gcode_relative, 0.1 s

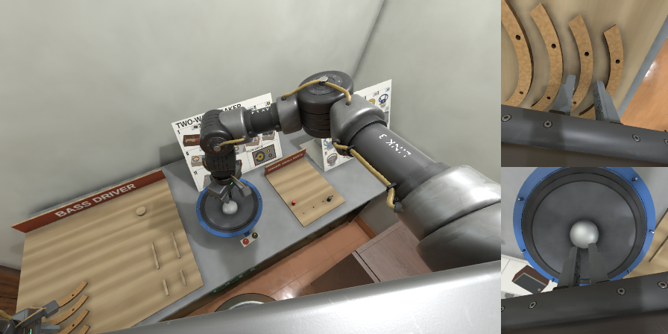R 475 11 155, 0 0 -100, -78 62 0, 13. L 186 525 32, 0 0 -100, -94 -34 0, 27. Base. Camera 125 -11 763, 61 -9 -79, -15 -99 0

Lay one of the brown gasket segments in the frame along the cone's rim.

T2 G91 G1 X0.1 Y0.0 Z-1.2
